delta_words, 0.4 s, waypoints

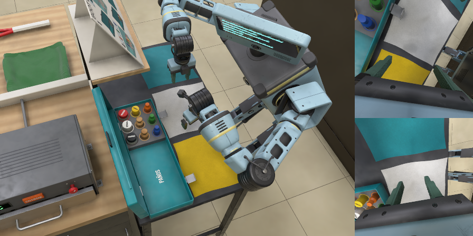R 67 1178 1004, 0 100 0, 93 0 37, 54. L 129 1150 777, 3 95 30, 80 -20 57, 110. Base. Camera 1278, 4 83 56, 100 -5 0

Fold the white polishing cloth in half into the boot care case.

R down 1 tipaway 0 L right 4 down 6 away 45 tipnear 17 cw 15 tipleft 4 B500500500
